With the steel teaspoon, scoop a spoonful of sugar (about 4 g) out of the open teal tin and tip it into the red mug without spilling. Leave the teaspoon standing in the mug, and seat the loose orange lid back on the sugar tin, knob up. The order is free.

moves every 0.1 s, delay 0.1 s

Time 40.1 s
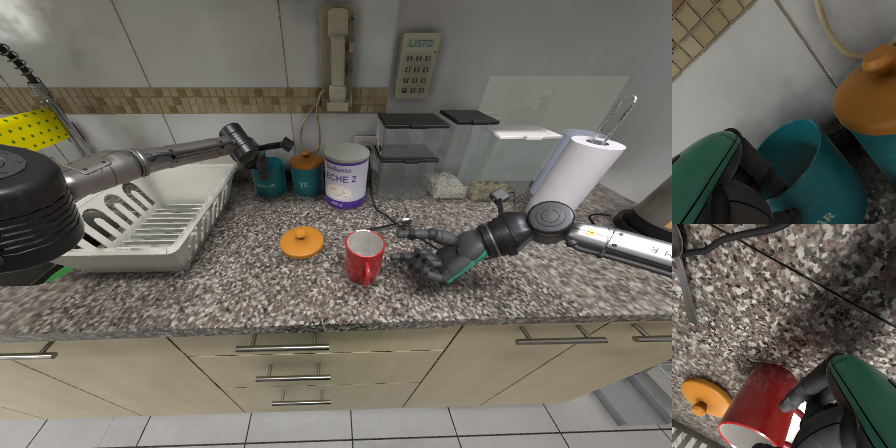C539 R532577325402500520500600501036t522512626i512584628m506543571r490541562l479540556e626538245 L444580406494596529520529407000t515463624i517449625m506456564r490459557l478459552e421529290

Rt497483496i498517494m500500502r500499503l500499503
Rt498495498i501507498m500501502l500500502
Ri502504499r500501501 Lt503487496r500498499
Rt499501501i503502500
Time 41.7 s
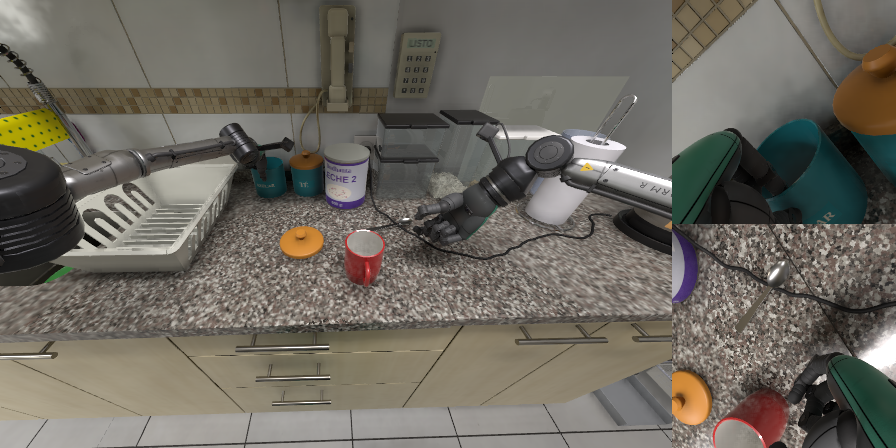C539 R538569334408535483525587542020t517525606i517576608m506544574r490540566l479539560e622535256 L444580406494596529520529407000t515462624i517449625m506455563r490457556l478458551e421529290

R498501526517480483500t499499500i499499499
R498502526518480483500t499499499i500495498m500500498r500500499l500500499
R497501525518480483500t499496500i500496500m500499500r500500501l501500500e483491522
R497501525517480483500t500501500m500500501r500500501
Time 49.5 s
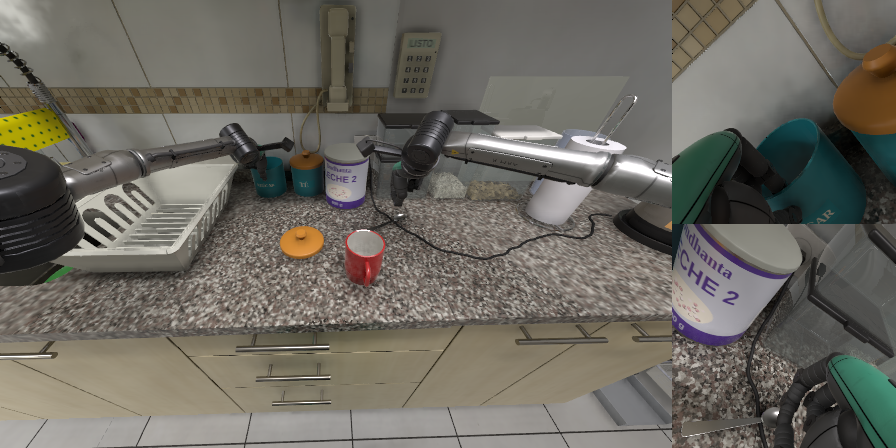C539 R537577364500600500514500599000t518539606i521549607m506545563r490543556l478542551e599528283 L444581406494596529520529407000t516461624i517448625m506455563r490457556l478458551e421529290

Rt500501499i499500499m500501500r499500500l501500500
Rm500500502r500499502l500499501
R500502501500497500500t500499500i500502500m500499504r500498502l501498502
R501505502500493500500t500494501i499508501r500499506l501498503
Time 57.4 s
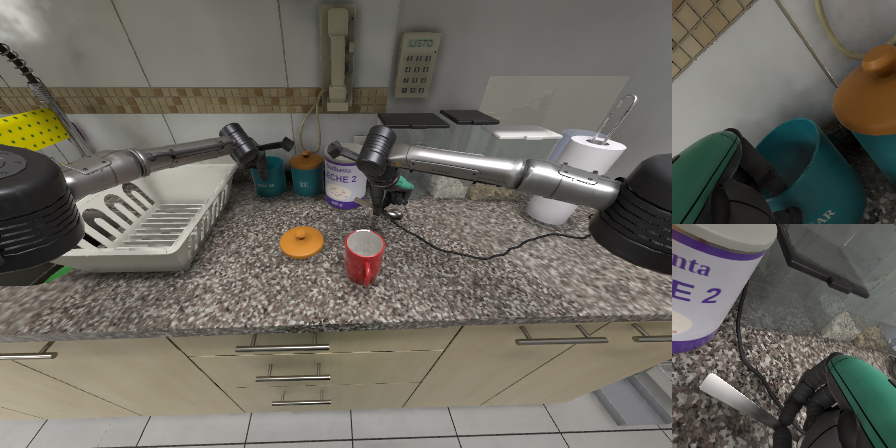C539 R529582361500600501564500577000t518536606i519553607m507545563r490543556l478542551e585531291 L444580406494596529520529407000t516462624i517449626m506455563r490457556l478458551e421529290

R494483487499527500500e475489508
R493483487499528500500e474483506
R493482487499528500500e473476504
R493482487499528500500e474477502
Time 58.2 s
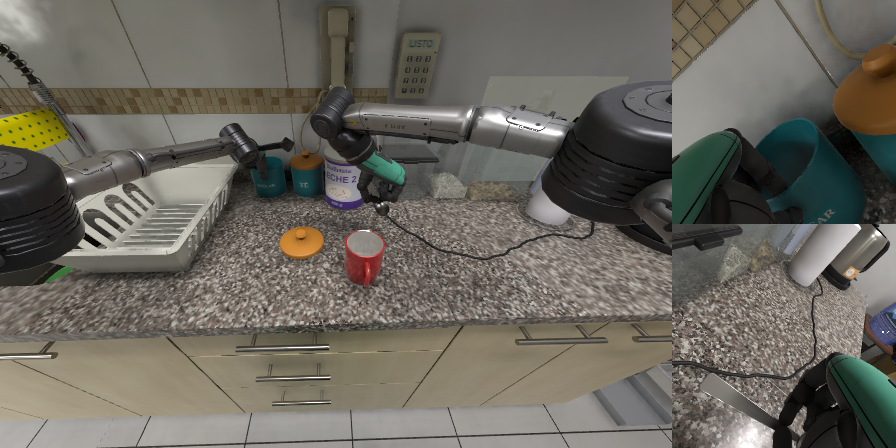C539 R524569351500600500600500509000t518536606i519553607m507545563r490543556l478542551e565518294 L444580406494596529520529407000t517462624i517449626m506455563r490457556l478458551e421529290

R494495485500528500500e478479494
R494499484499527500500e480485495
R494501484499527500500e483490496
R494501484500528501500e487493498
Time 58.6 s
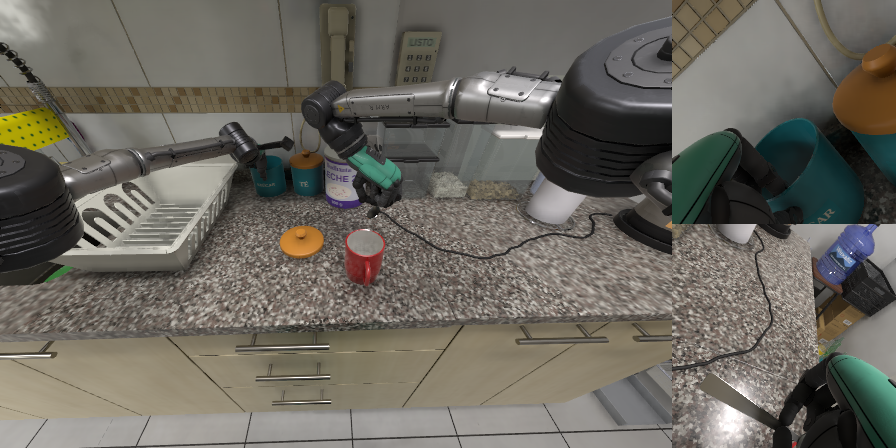C539 R521568344500600500595500469000t518536606i519553608m507545563r490543556l478542551e556510293 L444580406494596529520529407000t517462624i517449626m506455563r490457556l478458551e421529290

R494501484500528501500e491495498
R494502483499527501500e495499500
R494501483499527500500
R495501484500527500500
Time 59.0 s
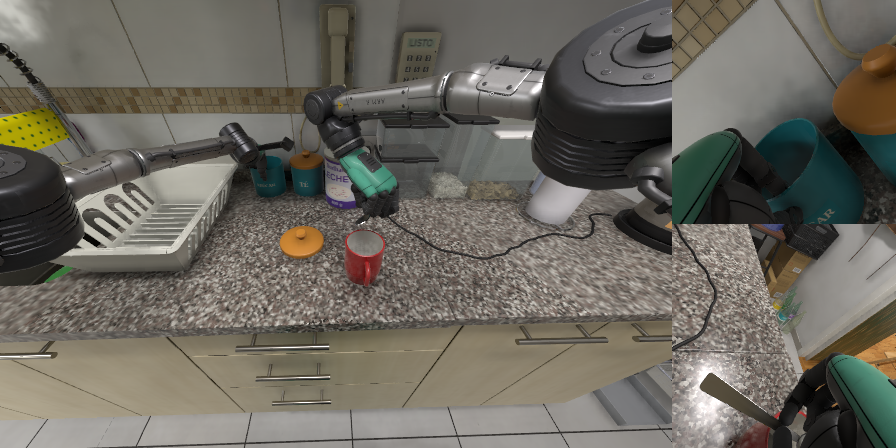C539 R519569338500600500576500435000t518536606i519553608m507545563r490543556l478542551e552507292 L444580406494596529520529407000t517462624i517449626m506455563r490457556l478458551e421529290

R495502484500527500500
R495502484500526501500e510498500
R496501486499523501500t502506496i500498499
R496500489500519501500
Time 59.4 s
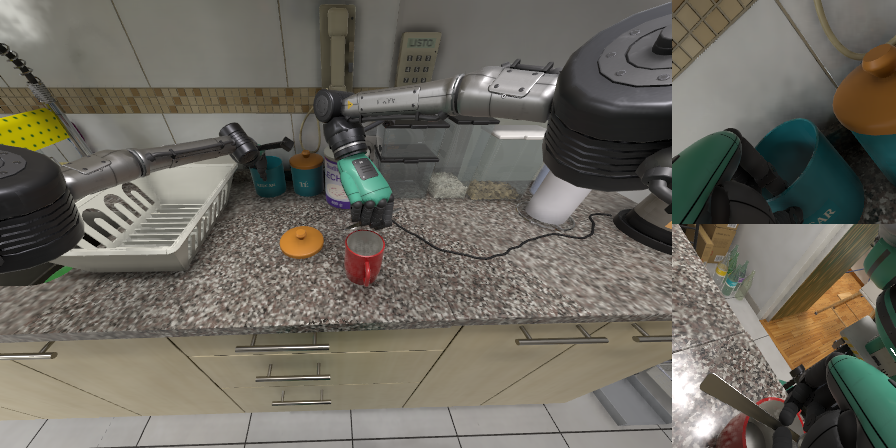C539 R516570331501600500543500410000t518536606i519553608m507545563r490543556l478542551e556507292 L444580406494596529520529407000t517462624i517449626m506455563r490457556l478458551e421529290

R497501492500514501500
R498501494500509500500
hold
hold
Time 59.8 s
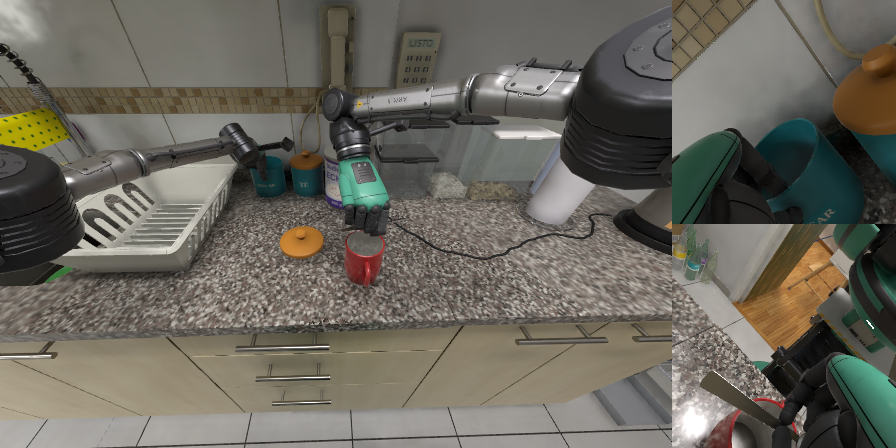C539 R515570328501600500529500404000t518536606i519553607m507545563r490543556l478542551e559507292 L444580406494596529520529407000t517462624i517449626m506455563r490457556l478458551e421529290

R500499499500500501500
hold
hold
R500507499
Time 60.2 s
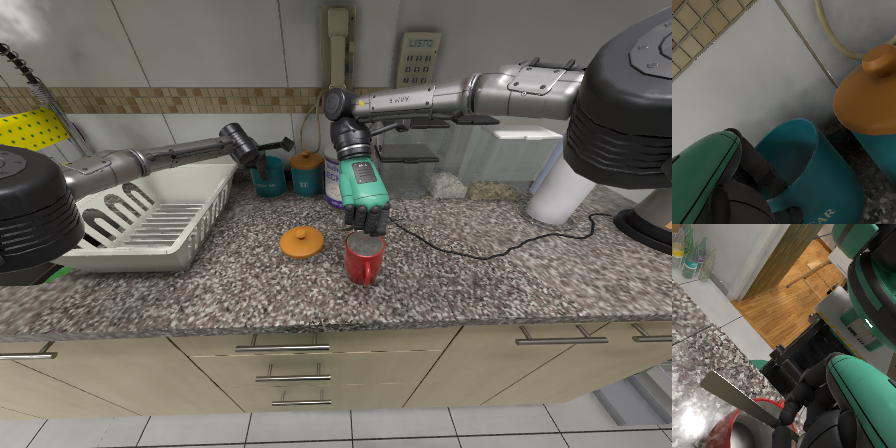C539 R515570328500600500529500404000t518536606i519553607m507545563r490543556l478542551e559507292 L444580406494596529520529407000t517462624i517449626m506455563r490457556l478458551e421529290

R499514497499500500500
R499516497
R499513498
R499511499
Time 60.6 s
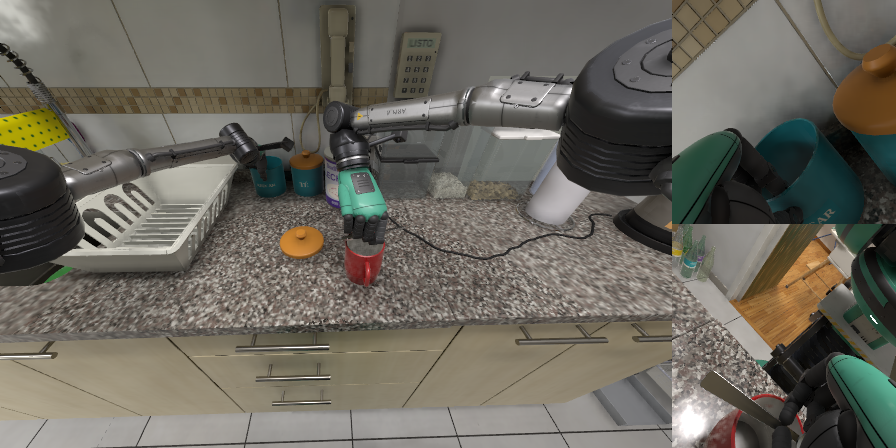C539 R515575327500600499529500404000t518536606i519553607m507545563r490543556l478542551e559509292 L444580406494596529520529407000t517462624i517449626m506455563r490457556l478458551e421529290

R500508499t501505497i500498500
R500504500t500502499i500499500
Rt500499500i500501500
Rt500498500
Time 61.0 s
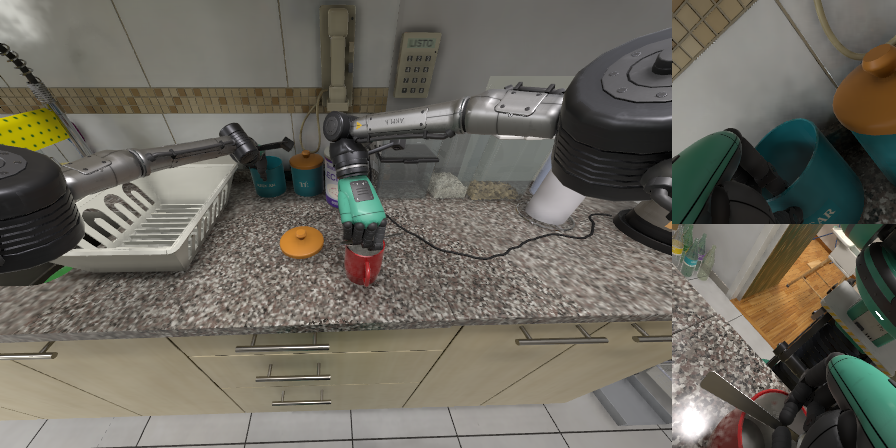C539 R515578327500600499529500404000t518535606i519553608m507545563r490543556l478542551e559511293 L444580406494596529520529407000t517462624i517449626m506455563r490457556l478458551e421529290

Rt500498500i500502500
Rt500497500i499503500
Rt500494501i499508500m500499503r500499502l500499501
Rt500497500m500499507r500497503l500499503
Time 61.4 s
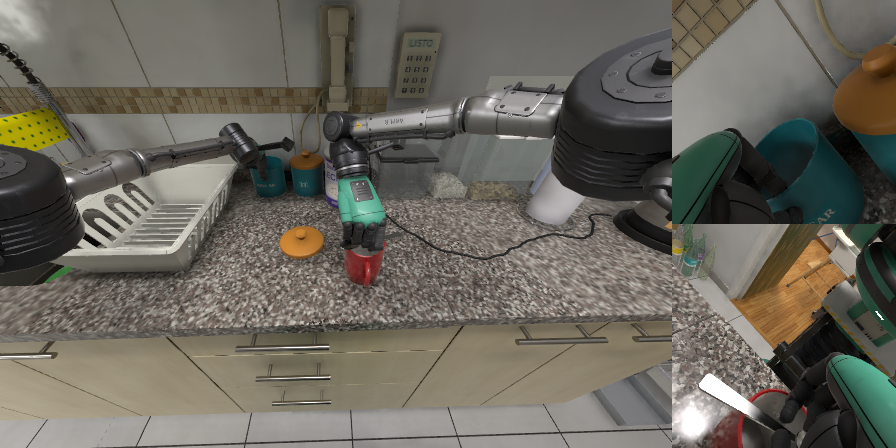C539 R515578327500600499529500404004t518532606i518557608m507545563r490542556l478542551e559511293 L444580406494596529520529407000t517462624i517449626m506455563r490457556l478458551e421529290

Rt499499500i499505500m500498507r500498506l500499503
Rm500500506r500499504l501498506
Ri500501500m499500505
Rr500500502l500500503
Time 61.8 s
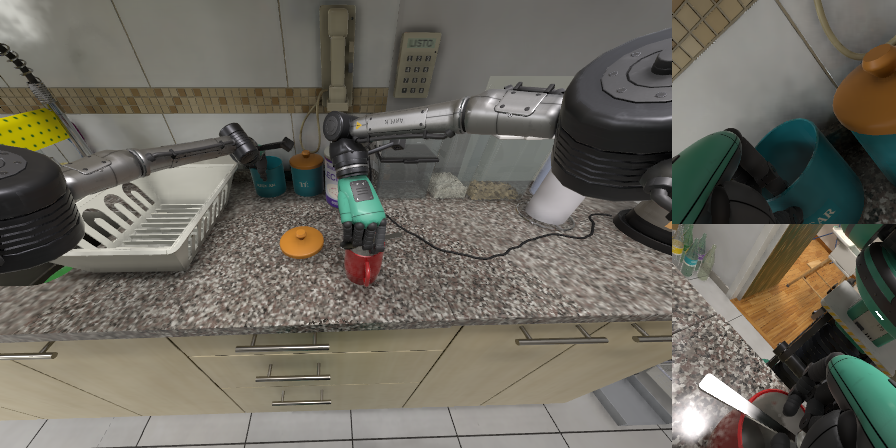C539 R515578327500600500529500404007t518531606i518563608m507543571r490540561l478539556e559511293 L444580406494596529520529407000t517462624i517449626m506455563r490457556l478458551e421529290

Rm500500502r500500502l500500502
Rr500500502
Rr500500502
R500498499r500500502
R500491499m500500501r500500502
R500481499
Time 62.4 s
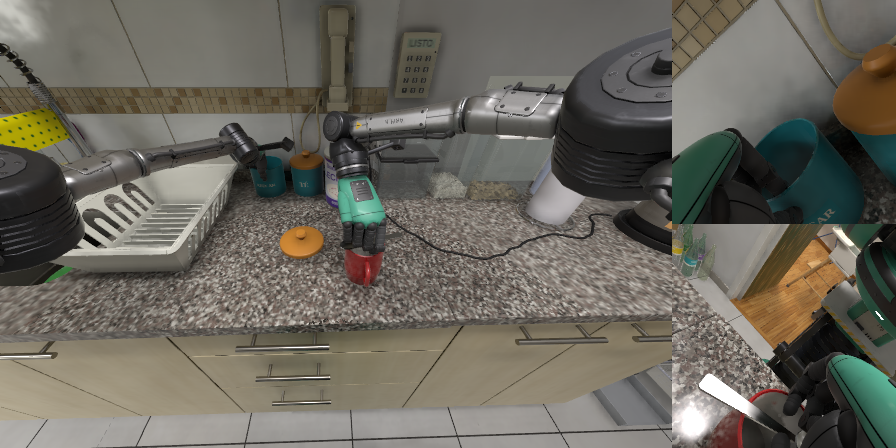C539 R515578327500600499529500404007t517531606i518563608m506543574r490540565l478539559e559511293 L444580406494596529520529407000t517462624i517449626m506455563r490457556l478458551e421529290

R500472499
R500469499501500499500
R499473500
R499481499 Lt502487495
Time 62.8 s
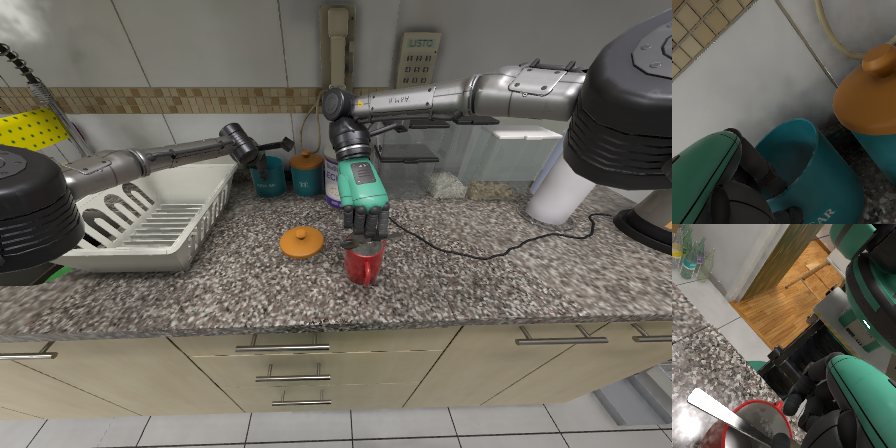C539 R515568327500600500529500404007t517531606i518563608m506543574r490540566l478539559e560507291 L444580406494596529520529407000t517462624i517449626m506455563r490457556l478458551e421529290

R500491499
hold
hold
hold
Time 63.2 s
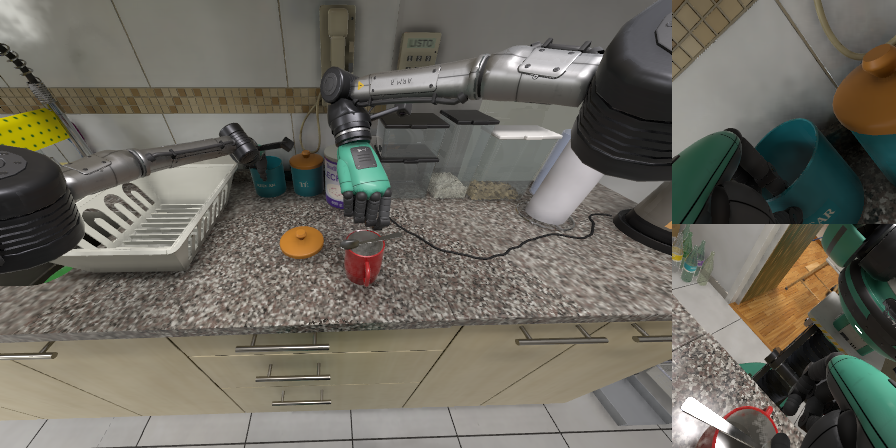C539 R515563327500600500529500404007t517531606i518563608m506543574r490540566l478539559e559505291 L444580406494596529520529407000t516462624i517449626m506455563r490457556l478458551e421529290

R500499500
Rt500499501i499501502
Rt501494508i498509511
R500500499t501478517i497525517
Rt499465516i497534513
Rt499470508i500527504
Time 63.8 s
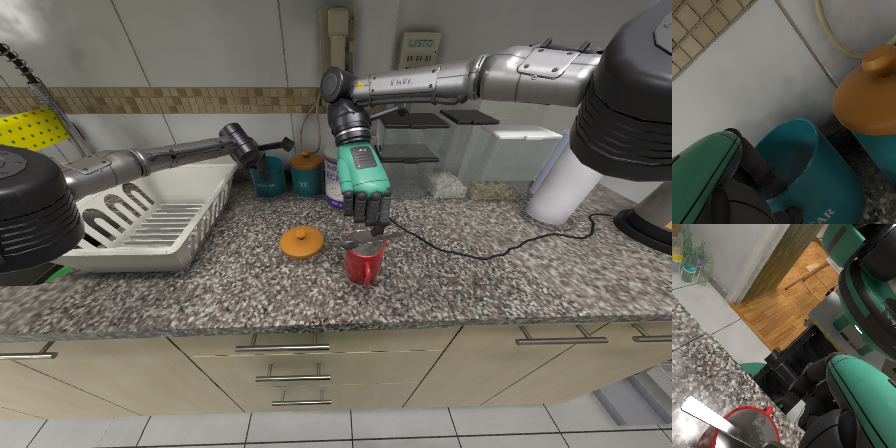C539 R515563327500600500529500404042t518509624i514589626m506543574r490540566l478539559e559505291 L444580406494596529520529407000t516462624i517449626m506455563r490457556l478458551e421529290

Rt497480499i501516498
Rt498490497
hold
Rt499498500
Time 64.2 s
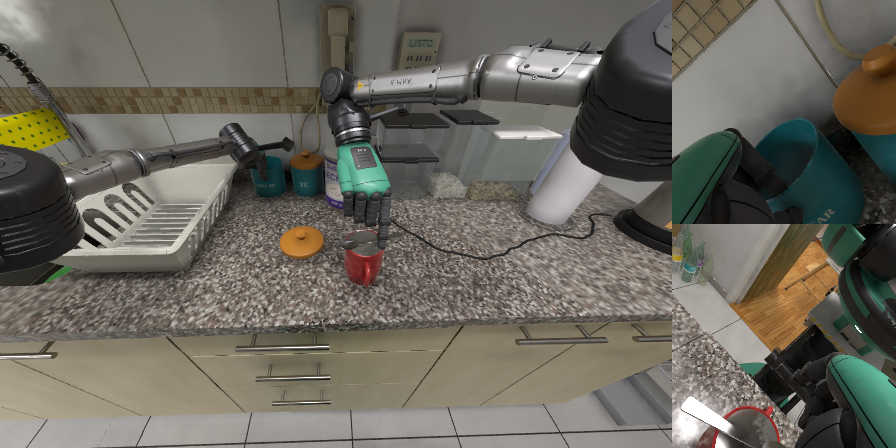C539 R515563327500600500529500404070t516489623i515605624m506543574r490540566l478539559e559505291 L444580406494596529520529407000t516462624i517449626m506455563r490457556l478458551e421529290

Rt500499500
hold
Rt500503501i500498501
R502499500501499502500t500511502i500489502
R506499500502496505500t500517501i500483501e510493496
R511498501505493509500
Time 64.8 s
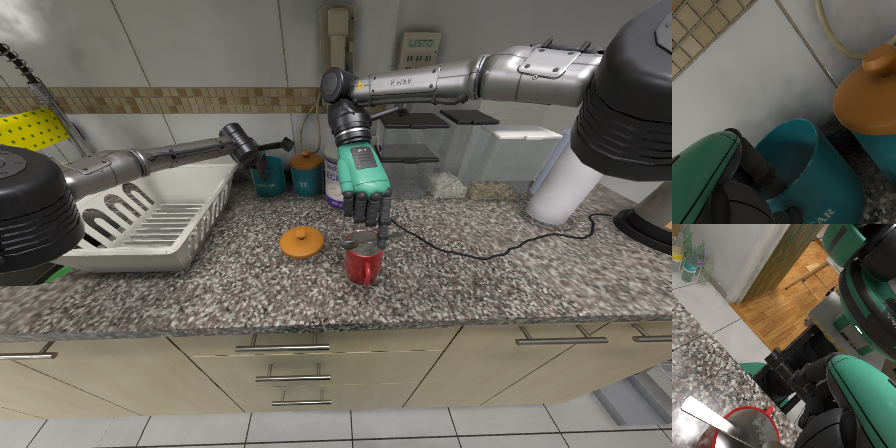C539 R515563327500600501529501404066t515491624i515601625m506543574r490540566l478539559e560505291 L444580406495596529520529407000t516462624i517449626m506455563r490457556l478458551e421529290

R515498502507490513500t500510500i500490500
R520498504509486517500t500511500i500489500
R524498505511483521500t500514500i500487500
R526497505513482523500t500512500i500488500
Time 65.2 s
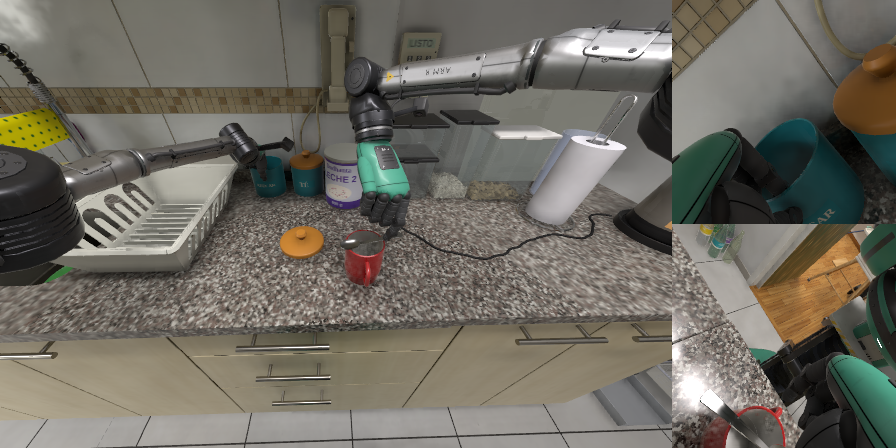C539 R520563329482598509541516410040t515509625i515583625m506543574r490540566l478539559e572501287 L444580406495596529520529407000t516462624i517449626m506455563r490457556l478458551e421529290

R528498506513481524500t500510500i500488500
R528498506513480524500t500508500i500490500
R527500507513480524500t500509500i500495500
R526500507513481524500t500500499i500497500
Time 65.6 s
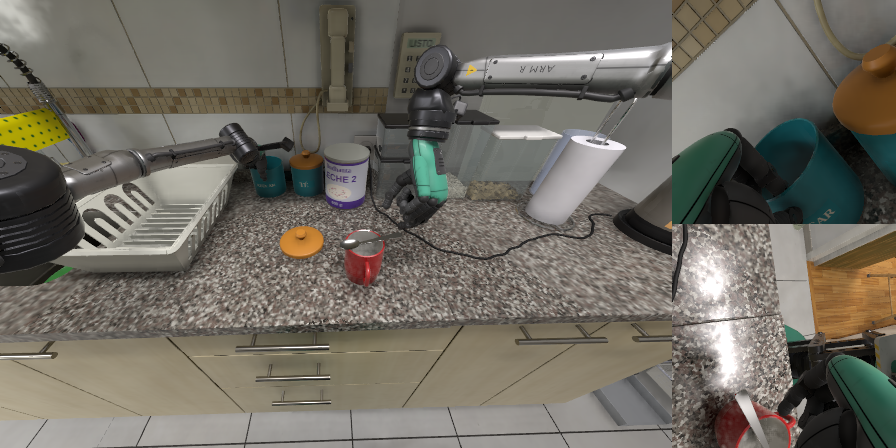C539 R529561332446583516552547429018t515523625i515568625m507543574r490540566l478539559e595505278 L444580406495596529520529407000t516462624i517449626m506455563r490457556l478458551e421529290

R526501507513481524500t500505499i501492499m500500498r500500499l501500499
R523504506513481523500t499500500i500499500m499500500r500501500l501500500
R518511505513480523500t500504500i500497499m500500499e523524482
R513516505513480524500t500500501i499503500m500500501r500500501l500500501e517522486
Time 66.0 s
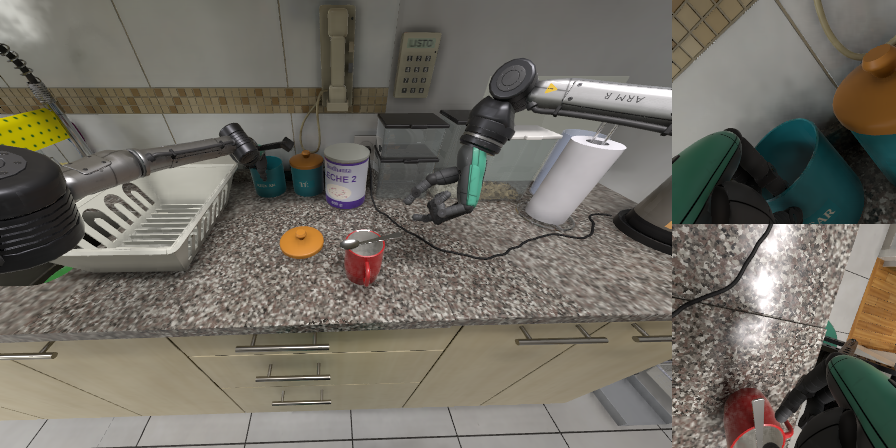C539 R539561334418557510547576455010t515527624i516562625m506543573r490540565l479539559e610516269 L444580406494596529520529407000t516462624i517449626m506455563r490457556l478458551e421529290

R510520504513480524500t500501500e512523491
R508521504513481524500
R507521503513482523500t500501500
R506516504512484520500 L500499500
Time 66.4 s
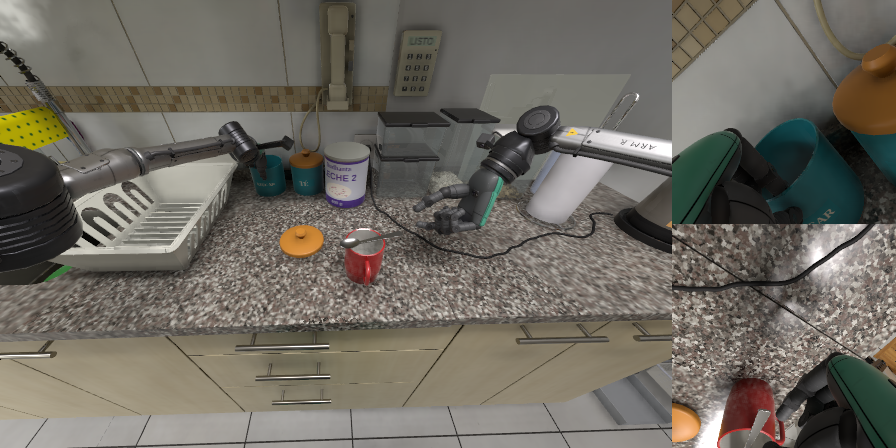C539 R543567335404525492526595481010t515528624i515564625m506543574r490540566l479539560e616525265 L444580406494596529520529407000t516462624i517449626m506455563r490457556l478458551e421529290

R505514502510487516500
R503510501507490512500
R502507501504493508500
R500504501503496505500
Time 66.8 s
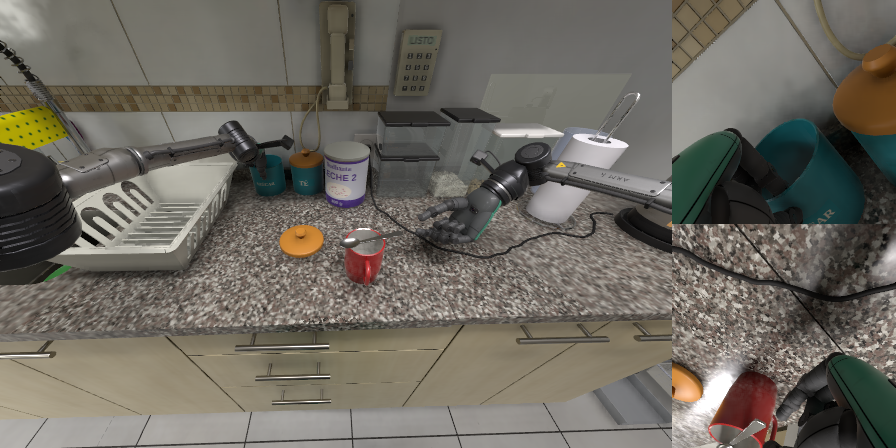C539 R545572336403502474503600498010t515529624i515564625m506543574r490540566l479539560e615532267 L444580405494596529520529407000t516462624i517449626m506455563r490457556l478458551e421529290

hold
R500500499
hold
hold
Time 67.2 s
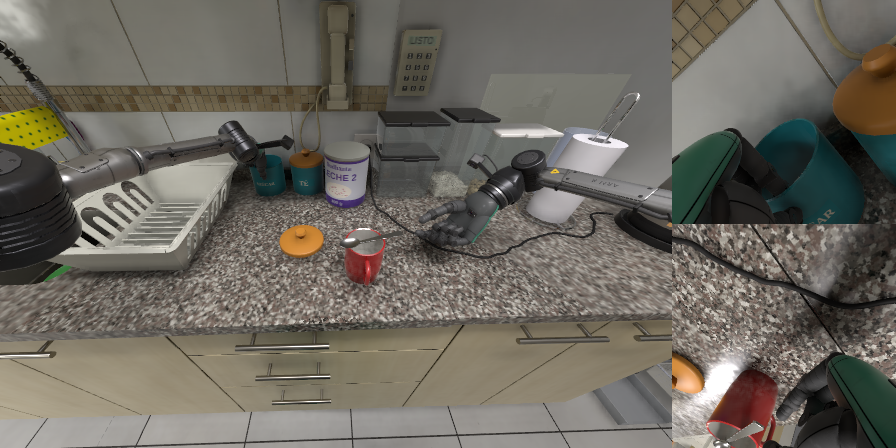C539 R545573336404500472500600500010t515529624i515564625m506543574r490540566l479539560e614533268 L444580405494596529520529407000t516462624i517449626m506455563r490457556l478458551e421529290

L500496499
L501490498
L501486497
L502486497
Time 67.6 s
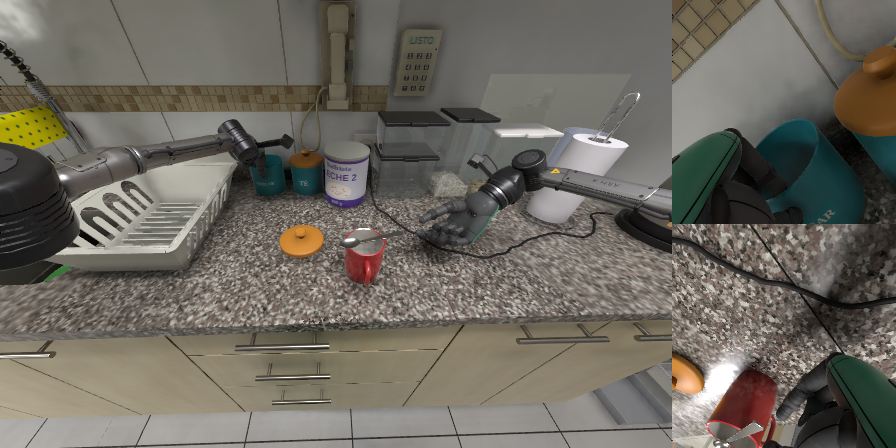C539 R545573336404500472500600500010t515529624i515564625m506543574r490540566l479539560e615533267 L444578405494596529520529407000t516462624i518449626m506455563r490457556l478458551e421528289

L501490498t503485495i501511496
Lt503483494i501513495
L500498499t504480493i502515494
Lt504478491i503517492
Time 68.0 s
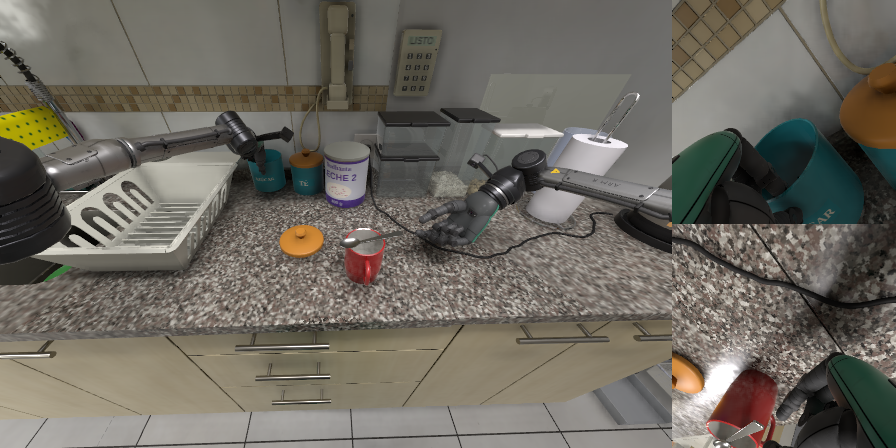C539 R545573336404500472500600500010t515529624i515564625m506543574r490540566l479539560e615533268 L445575405494596529520529407000t516462624i517449625m506455563r490457556l478458551e420526289

Lt504475489i504521490
L501496492t504474488i504523489
L503494481e483488491
L505490466t504475489
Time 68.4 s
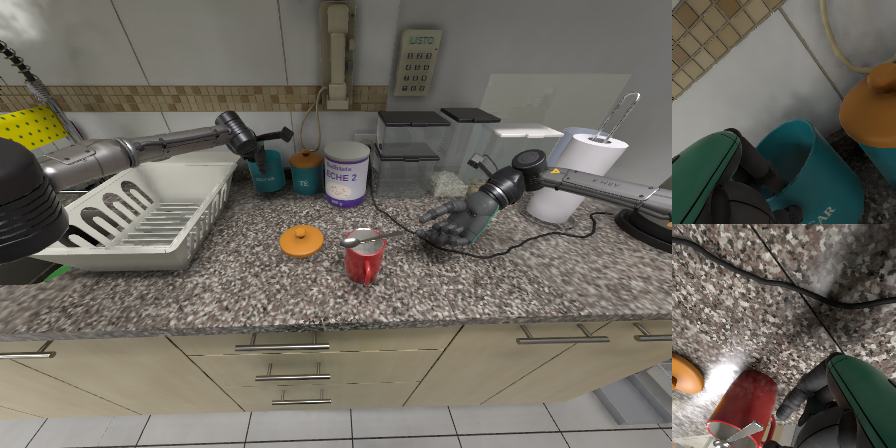C539 R545573336404500472500600500010t515529624i515564625m506543574r490540566l479539560e614533267 L445575403494596529520529407000t517461624i517449626m506455563r490457556l478458551e419526288

L507487454
L508488446
L510487445500501500500e467487475
L517488449500505500500e475488477
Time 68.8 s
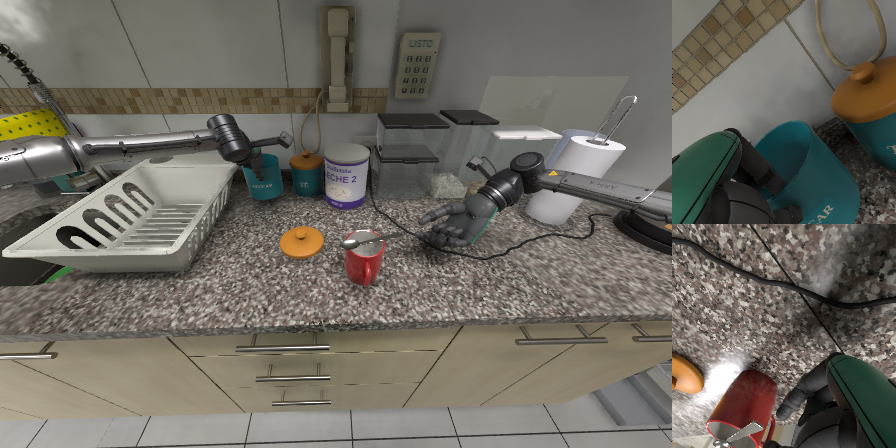C539 R545574337404500472500600500010t515529624i515564625m506543574r490540566l479539560e614533268 L448571387494595529520530407000t517461624i517449626m506455563r490457556l478458551e405521281

L527491457499511500500e484491484
L535495468499516500500
L539499480499519501500
L540500487500520501500
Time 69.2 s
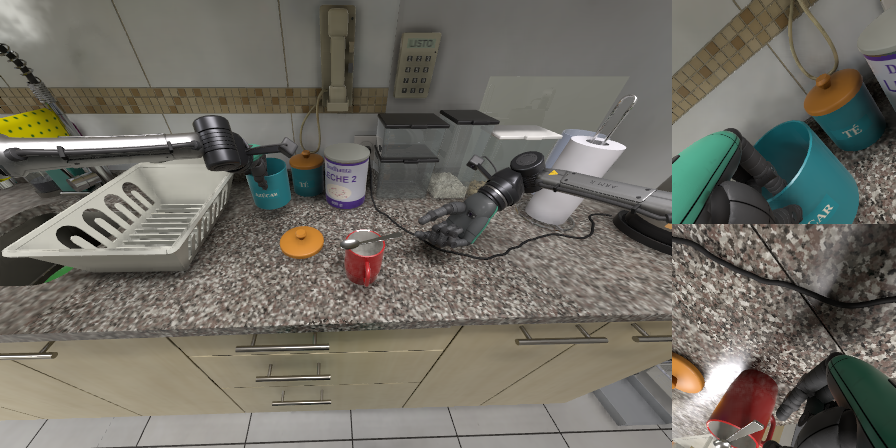C539 R545574337404500472500600500010t515529624i515564625m506543574r490540566l479539560e614533268 L458568369498595530508530405000t517461624i517449626m506455563r490457556l478458551e397517274

L541500489500521500500
L540500489500521500500e507498505
L540500489500520500500e509496506
L540499489500520500500e510497507
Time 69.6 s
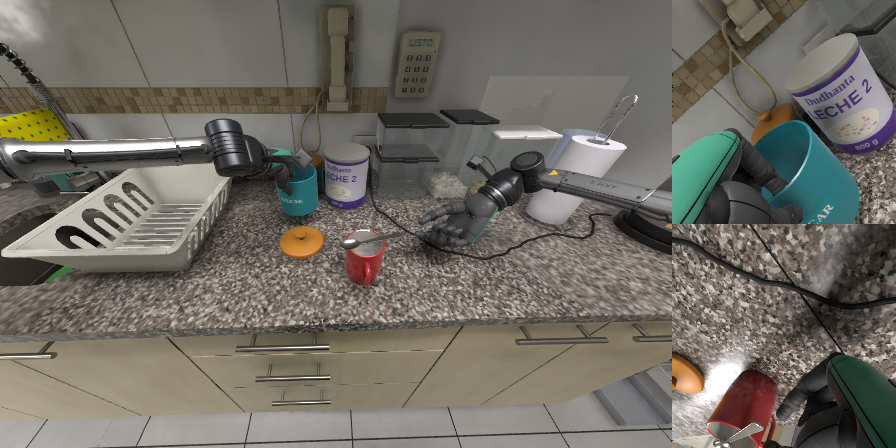C539 R545574336404500472500600500010t515529624i515564625m506543574r490540566l479539560e614533268 L475568364506596529480529407000t517461624i517449626m506455563r490457556l478458551e399517275

L539500489500520500500e510498507
L539499490500521499500
L540500489500521499500
L540500489501520499500
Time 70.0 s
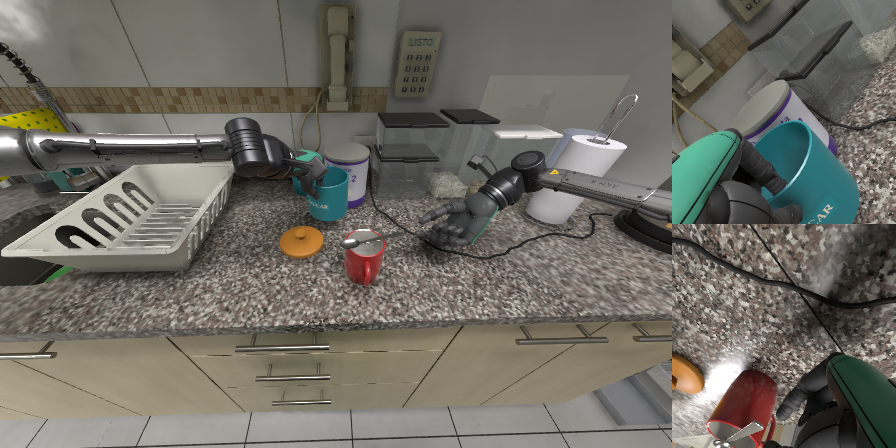C539 R545574336404500472500600500010t515529624i515564625m506543574r490540566l479539560e614533268 L491568360514596526454529416000t517461624i517449626m506455563r490457556l478458551e404516278

L540499490501520500500
L536503491500518500500
L530510492500516500500t503476489e516505510
L519518494500510499500e511509508
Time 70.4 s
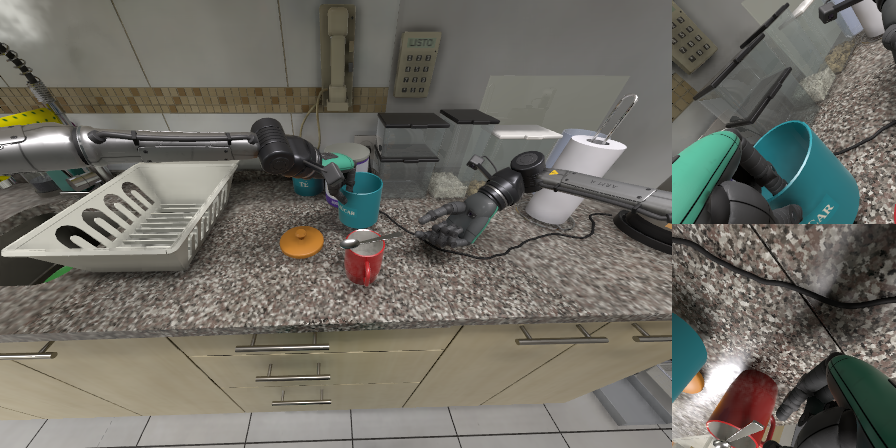C539 R545574336404500472500600500010t515529624i515564625m506543574r490540566l479539560e614533268 L509570355521596520430529434000t517460624i517449626m506455563r490457556l478458551e413517284

L509523497501505499500e507510506
L502522499
L500515500
L499507500
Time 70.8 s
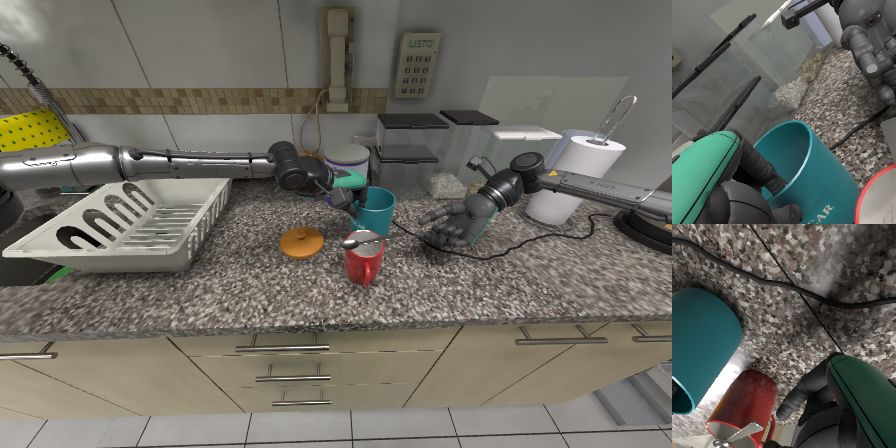C539 R545574337404500472500600500010t515529624i515564625m506543574r490540566l479539560e614533268 L513578354522596519426529440000t516460624i517449626m506455563r490457556l478458551e415521286

hold
hold
hold
hold
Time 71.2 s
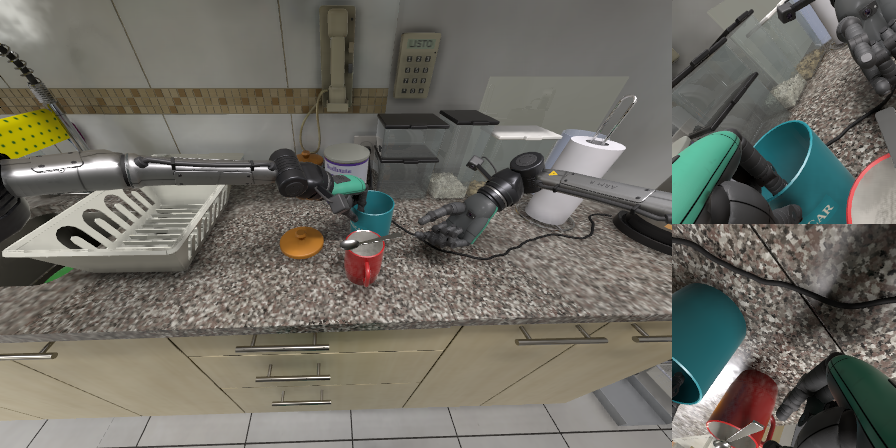C539 R545574337404500472500600500010t515529624i515564625m506543574r490540566l479539560e614533268 L513580354522596519426529439000t516460624i517449626m506455563r490457556l478458551e415522286

hold
hold
hold
hold
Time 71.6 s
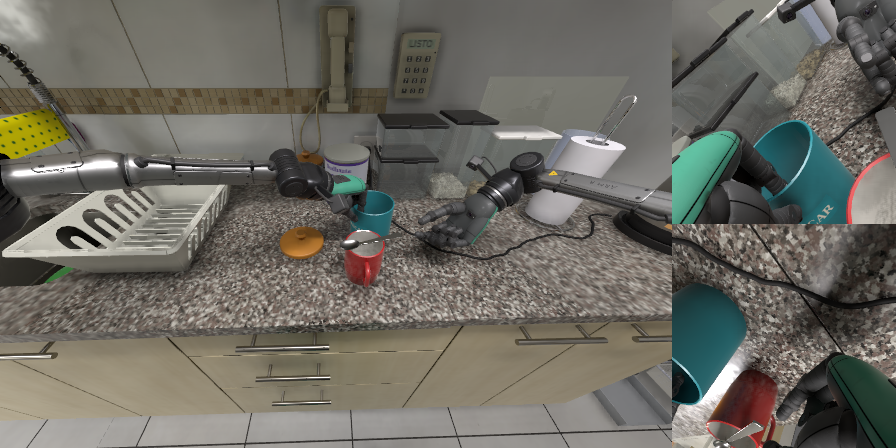C539 R545574337404500472500600500010t515529624i515564625m506543574r490540566l479539560e614533268 L513580354522596519426529439000t516460624i517449626m506455563r490457556l478458551e415522286

hold
hold
hold
hold
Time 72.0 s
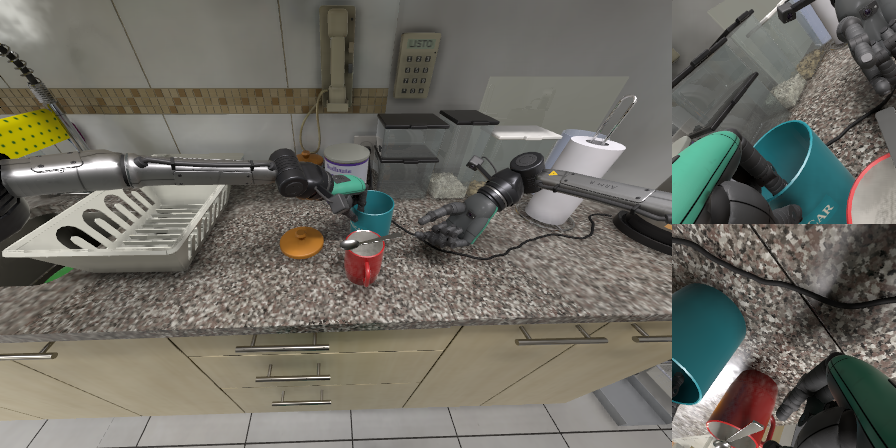C539 R545574337404500472500600500010t515529624i515564625m506543574r490540566l479539560e614533268 L513580354522596519426529439000t516460624i517449626m506455563r490457556l478458551e415522286

hold
hold
L500501500
L500504500
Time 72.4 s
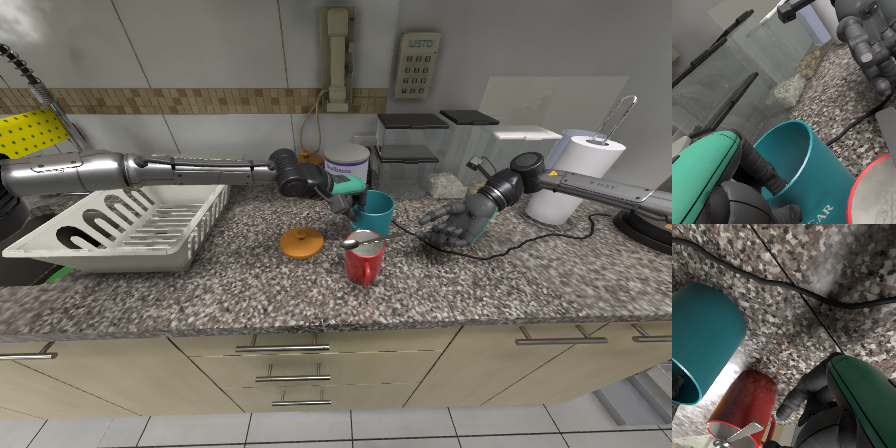C539 R545574337404500472500600500010t515529624i515564625m506543574r490540566l479539560e614533268 L513580354522596519426529439000t516460624i517449626m506455563r490457556l478458551e415522286

hold
L499499499
hold
L500499500
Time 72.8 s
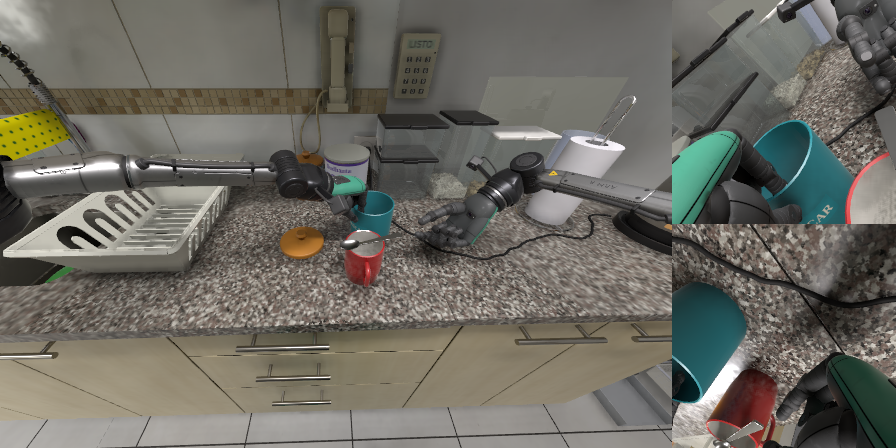C539 R545574337404500472500600500010t515529624i515564625m506543574r490540566l479539560e614533268 L513581354522596519426529439000t516460624i517449626m506455563r490457556l478458551e415522286

hold
hold
hold
Lt501486495i502514495
Lt500499500i500501500
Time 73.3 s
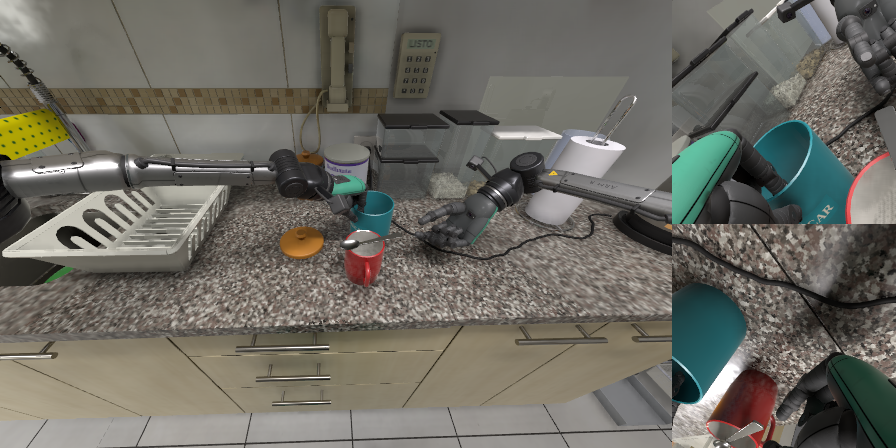C539 R545574337404500472500600500010t515529624i515564625m506543574r490540566l479539560e614533268 L513581354522596519426529439000t516460624i517448626m506455563r490457556l478458551e415522286

Lt500501500i500499500
L500500500t500501500i500499500
Lt500501499i500499499
Lt500502500i500498500
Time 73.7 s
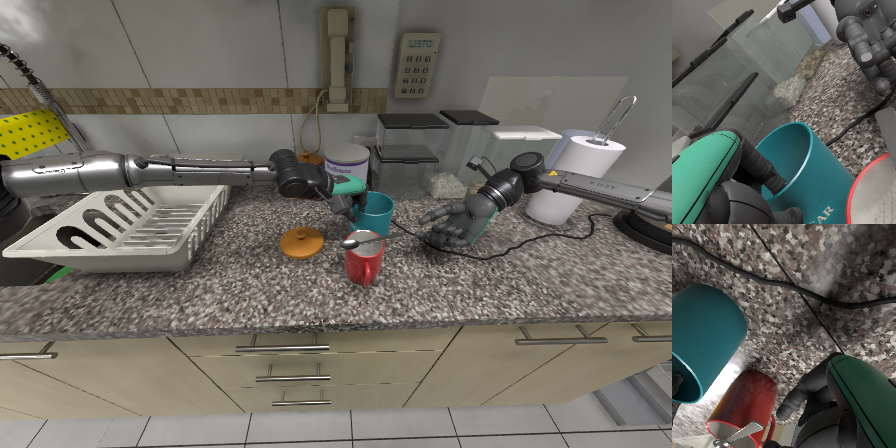C539 R545574337404500472500600500010t515529624i515564625m506543574r490540566l479539560e614533268 L513580354523596519426530439000t516463624i516447626m506455563r490457556l478458551e415522286

Lt500508500i499489500m500500502r500501502l500501501
Lt500511500i499488500m500500504r500502506l501502505
Lt500507500m500501505r500501504l500501504
Lt499502500i499496500m500501507r500502506l500501503
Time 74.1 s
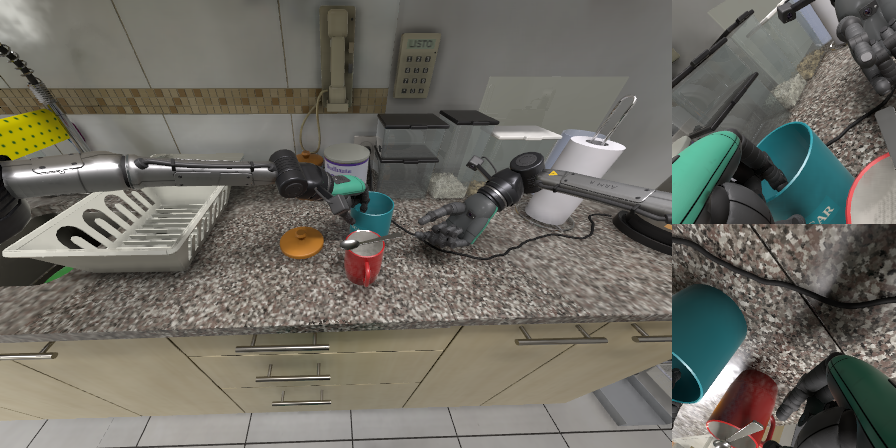C539 R545574337404500472500600500010t515529624i515564625m506543574r490540566l479539560e614533268 L513580354523595519426530439011t516472624i516437625m506455566r490458560l478460554e415522286

Lm500501506r500501505l500500502
Lm500499503r500502503
Lm500500502r500500502l501500502
Li500501500m500500502
Ll500500502
Lr500500501
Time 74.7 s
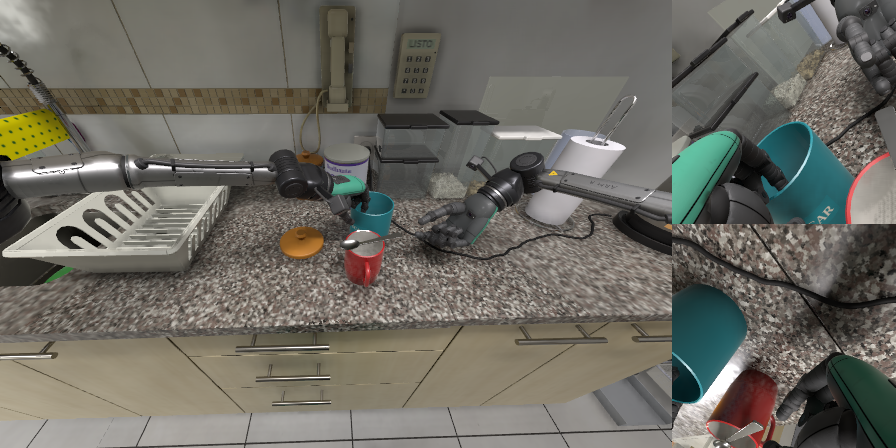C539 R545574337404500472500600500010t515529624i515564625m506543574r490540566l479539560e614533268 L513581354523595519426530439012t515472624i515435626m507456573r490460566l479460558e415522286

hold
L500494500
L500484500499500500500l501501501
L497470499
L492459499
